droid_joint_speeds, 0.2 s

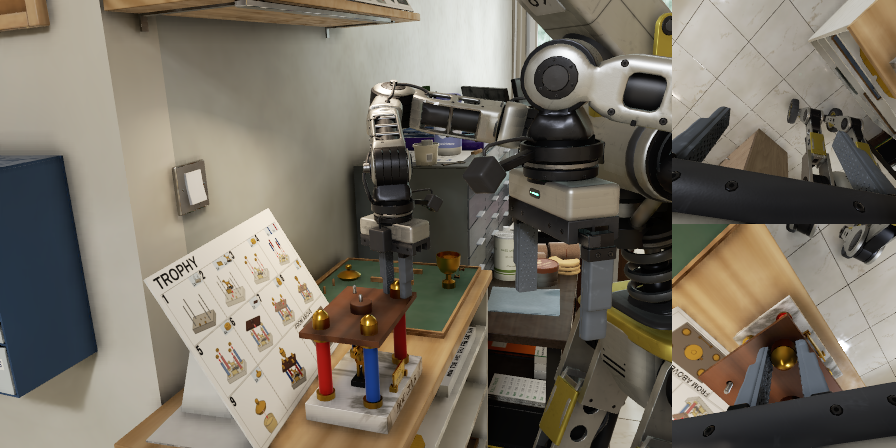R joints 104 30 -109 111 98 -76 -137, 383 -90 166, -2 -2 -100, -57 82 0, 26. L joints 138 77 -118 117 -72 102 -140, 342 344 305, 0 0 -100, 0 -100 0, 110. Torso joints 436. Base. Camera 629 843 535, -15 -96 -25, -98 17 -6

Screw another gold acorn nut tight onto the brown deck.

[0.07, -0.01, -0.11, -0.01, 0.07, 0.12, 2.02, 0.83, -0.01, 0.01, -0.01, 0.01, -0.02, -0.02, 0.00, 0.00, 0.008, 0.000, 0.000, 0.00]
